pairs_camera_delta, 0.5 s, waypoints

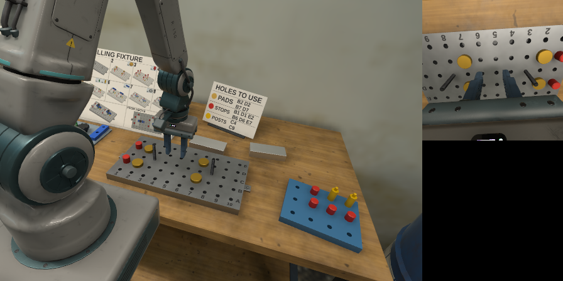R -106 33 694, -9 80 59, -97 -21 14, 36. Base. Camera 552, 9 -81 -58

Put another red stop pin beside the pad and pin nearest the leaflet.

position x=+195 y=+28 z=-35 rotation rx=+0.1 ry=-1.5 rz=-1.5 | base forward=+0 left=+0 turn_left=+0.0
